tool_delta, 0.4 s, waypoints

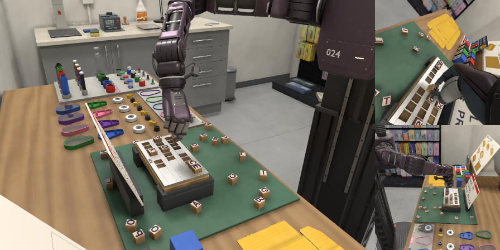R -29 368 658, -20 96 17, 38 24 -89, 4, tips 12 28 104, 13 52 105, 6 38 53, -8 36 47, -18 35 43. Base. Camera 491, 0 46 89, 100 0 0

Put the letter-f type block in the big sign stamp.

R504495510501499491496t501512496i502488496m500500500r500500500l500500500 B500500500
